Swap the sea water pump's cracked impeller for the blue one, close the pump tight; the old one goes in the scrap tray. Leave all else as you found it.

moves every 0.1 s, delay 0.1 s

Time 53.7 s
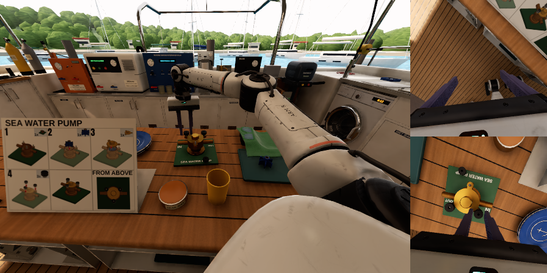C533 R478588391500600500400500493034e536526343 L385575249500600500569500573128e390520175 E454533

R500501500500555500500
R500500500500555500500
R500499500500555500500
R500500500500551500500
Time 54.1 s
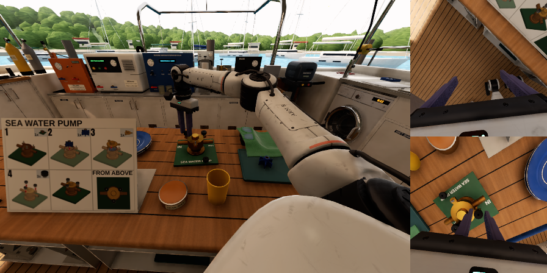C533 R478588391500600500428500569034e536525343 L385575249500600500569500573128e390520175 E454533

R500500500500531500500
R500500500500511500500
hold
R500500500500500500466
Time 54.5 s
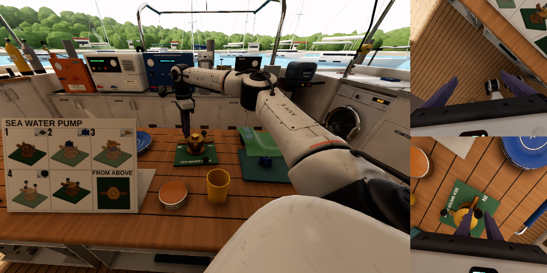C533 R478588391500600500460500592034e536525343 L385575249500600500569500573128e390520175 E454533

hold
hold
hold
hold
hold
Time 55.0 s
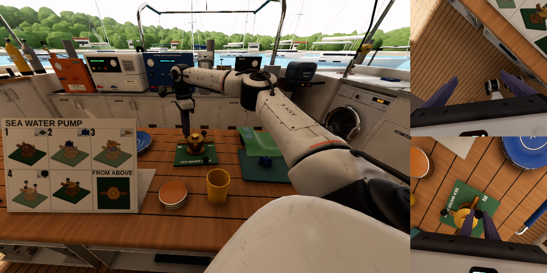C533 R478588391500600500460500591025e536525343 L385575249500600500569500573128e390520175 E454533

R500500501500496500500
R500500501500477500500
R500500501500456500500
R500500501500446500500
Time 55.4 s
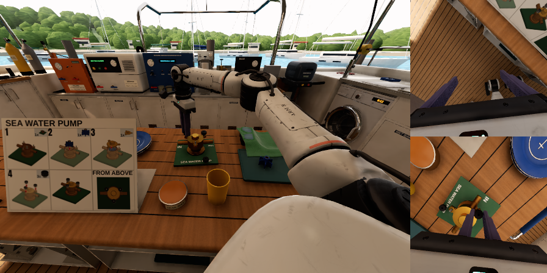C533 R478588391500600500431500573025e536525343 L385575249500600500569500573128e390520175 E454533

R500500501500445500500
R500500501500445500500e500499499
R500500501500445500500
R500500501500444500500
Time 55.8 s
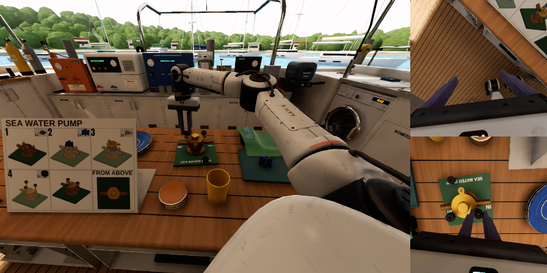C532 R478588391500600500400500498025e536526343 L385575249500600500569500573128e390520175 E454533

R499500501501444500500
R499500501501445500500
R499500501500445500500
R499500501500444500500
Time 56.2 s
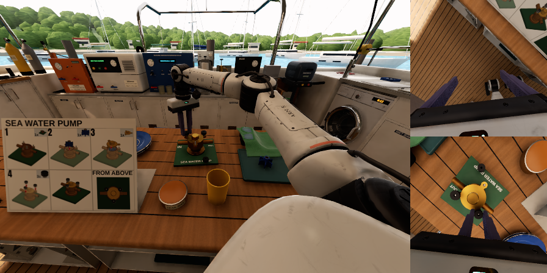C533 R478588391500600500427500432025e536526343 L385575249500600500569500573128e390520175 E454533

R499500501500444500500
R499500501500445501500
R499500501500445501500
R498500500500444501500
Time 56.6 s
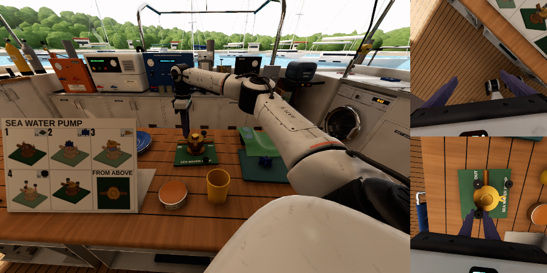C533 R478588391500600500512500401025e536528343 L385575249500600500569500573128e390520175 E454533

R498500500500444501500e500498500
R498500500500444500500
R499500500500445500500
R499500500500445500500
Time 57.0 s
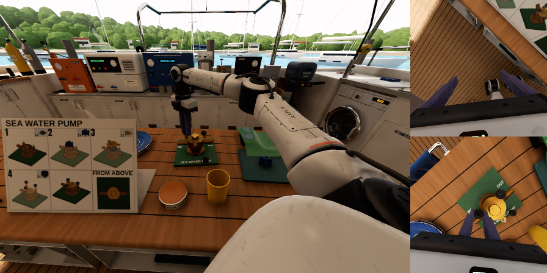C533 R478588391500600500576500434025e536528343 L385575249500600500569500573128e390520175 E454533

R499500500500444500500
R499500500500445500500
R499500500500449500510
R499500500500468500509
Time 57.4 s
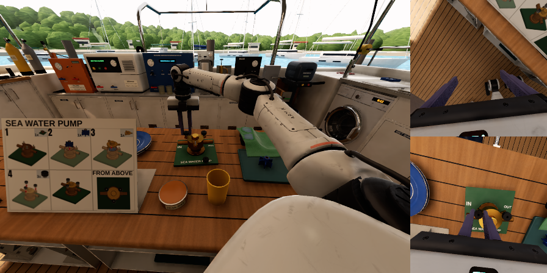C533 R478588391500600500599500512025e536528344 L385575249500600500569500573128e390520175 E454533

R499500500500489500500
hold
R501501500500504500500
R501501500500523500500
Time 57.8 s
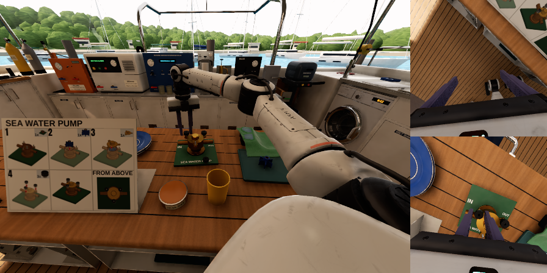C533 R478588391500600500596500530034e536529344 L385575249500600500569500573128e390520175 E454533

R500500500500544500500
R500500500500553500500
R500500500500555500500e500497499
R500500500500555500500
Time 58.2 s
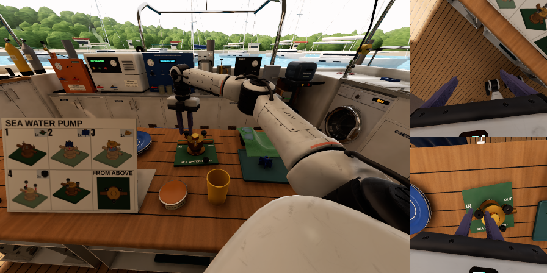C533 R478588391500600500594500466034e536529344 L385575249500600500569500573128e390520175 E454533

R500499500500555501500
R500500500500555501500
R500500500500555500500
R500500500500555500500
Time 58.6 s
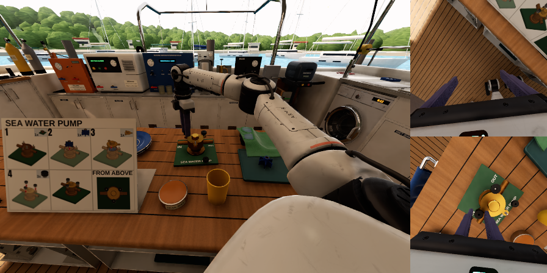C533 R478588391500600500537500407034e536528343 L385575249500600500569500573128e390520175 E454533

R500500500500554500500e500496499
R500500500500554500500
R500500500500555500500
R500500500500555500500
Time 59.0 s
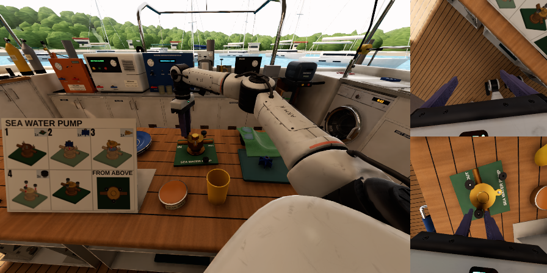C533 R478588391500600500456500410034e535527343 L385575249500600500569500573128e390520175 E454533

R500500500500555501500
R500500500500555500500
R500500500500555500500
R499500500500554500500
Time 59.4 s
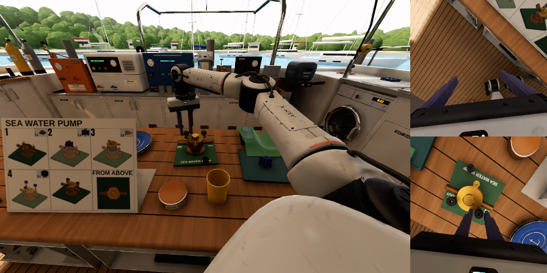C533 R478588391500600500401500483034e536526343 L385575249500600500569500573128e390520175 E454533

R500499500500554500500e499495499
R500500500500555500500
R500500499500555500500
R500500500500555500500
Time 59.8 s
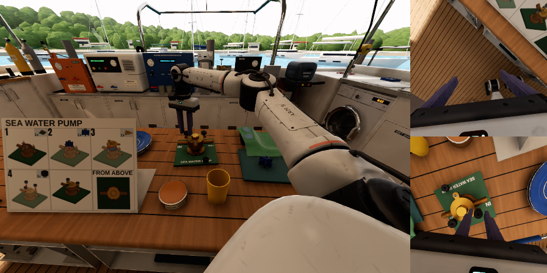C533 R478588391500600500415500553034e535525343 L385575249500600500569500573128e390520175 E454533

R500500500500555500500
R500500500500555500500
R500500500500551500500
R500500500499531500500
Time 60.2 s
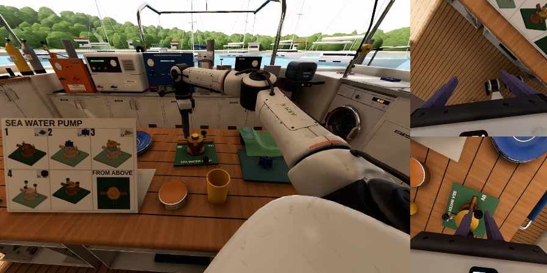C533 R478588391500600500482499598034e536525343 L385575249500600500569500573128e390520175 E454533

R500500500499510500500
hold
R500500500500500500466
hold
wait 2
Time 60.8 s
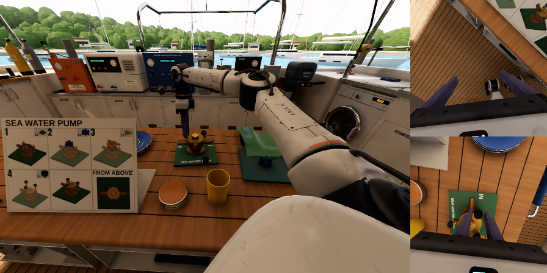C533 R478588391500600500500500600034e535524343 L385575249500600500569500573128e390520175 E454533

hold
hold
hold
hold
R500500500501477500500
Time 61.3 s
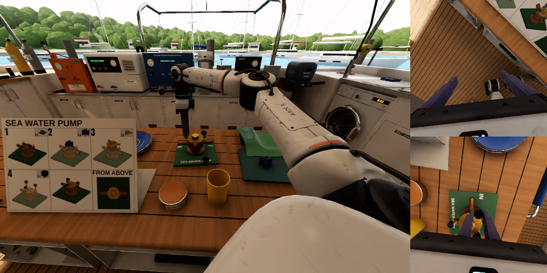C533 R478588391500600499500501600025e535525343 L385575249500600500569500573128e390520175 E454533

R500500500501454500500
R500500501500446500500e500500499
R500499501500445500500
R500499501501445500500
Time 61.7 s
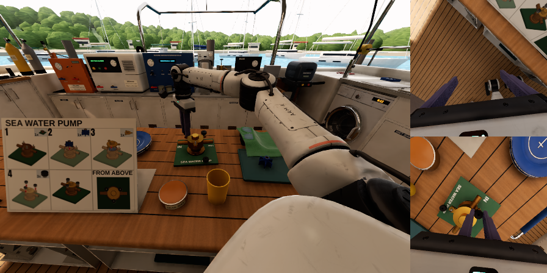C532 R478588391500600499439500579025e535525343 L385575249500600500569500573128e390520175 E454533

R500499501501445500500
R500499501500445500500
R500499501500445501500
R499499501501445501500
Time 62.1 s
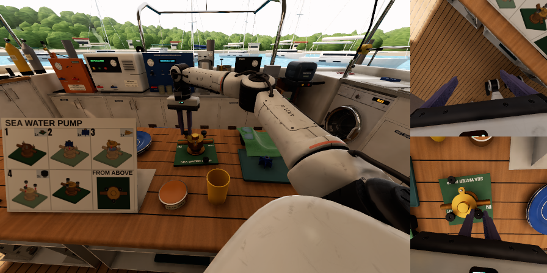C533 R478588391500600499400500508025e535526343 L385575249500600500569500573128e390520175 E454533

R499499501501445501500
R499498501500445501500
R499498501500445501500e499498500
R499498501500446501500
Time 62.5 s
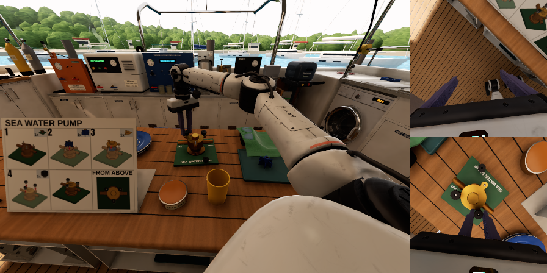C533 R478587391501600500428500431025e535527343 L385575249500600500569500573128e390520175 E454533

R499498501500446501500
R499498501500445501500
R498498501500445501500
R498498500500445501500
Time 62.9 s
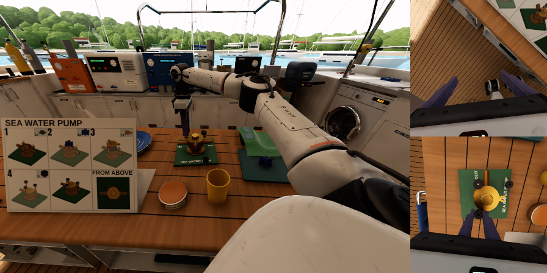C533 R478587391501600500502500400025e536527343 L385575249500600500569500573128e390520175 E454533

R499497500500445501500
R499497500499445500500
R499497500499445500500
R499497500500445500500
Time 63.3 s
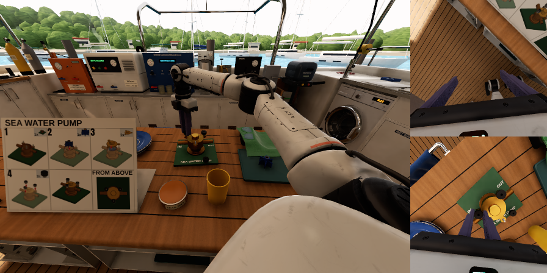C533 R478587391500600500576500435025e536528343 L385575249500600500569500573128e390520175 E454533

R499497500500445501500
R499497500500445501500e500497500
R499497500500449500500
R500497499500468500500
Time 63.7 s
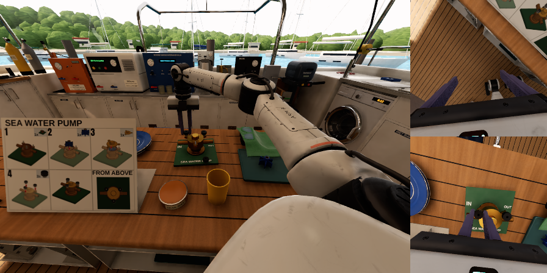C533 R478586391500600500598500521025e535528343 L385575249500600500569500573128e390520175 E454533

R500501500
R500501500
hold
hold
R500497500
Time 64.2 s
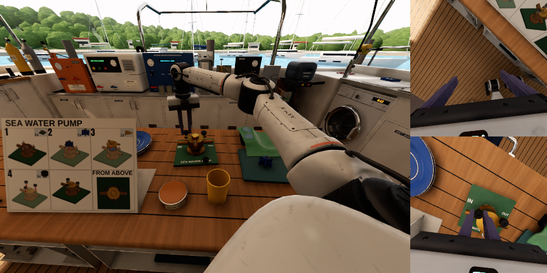C533 R478587391500600500595500530025e535528343 L385575249500600500569500573128e390520175 E454533

R500494500
R500490500
R500488499500501500500
R500487492500506500500
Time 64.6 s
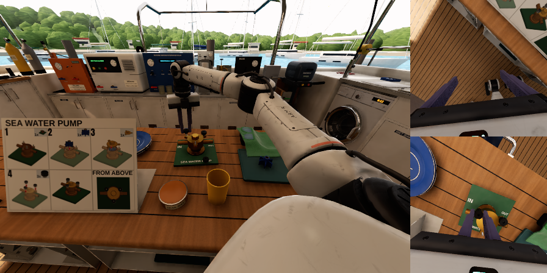C533 R478584391500600500595500530025e535527343 L385575249500600500569500573128e390520175 E454533

R499488484500515500500
R499491474500529500500
R499496465499540500500
R499500461499546500500
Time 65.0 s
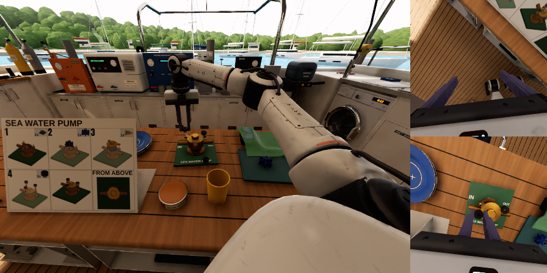C533 R478579384500600501600500506025e540524343 L385575249500600500569500573128e390520175 E454533

R499504461499547500500e517498500
R499512467499545500500e513499500
R500522476499544500500e510504501
R500532487499545500500e506509502
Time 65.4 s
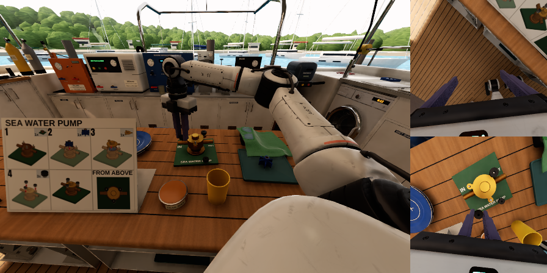C532 R477581368500600501581501441025e548524344 L385575249500600500569500573128e390520175 E454533

R500539495499546501500e505511502
R500539499499541501500
R500535500500533500500
R500527500500519500500
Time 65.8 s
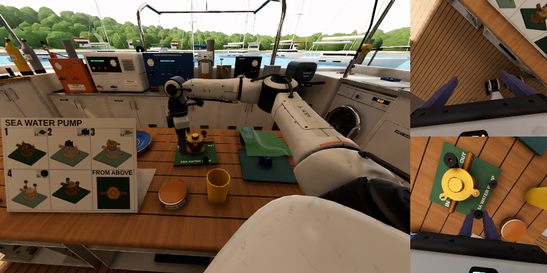C533 R477597365500600500527500404025e550528344 L385575249500600500569500573128e390520175 E454533

R500519500
R500511501
R500505500501500500510
R500501500501500500509
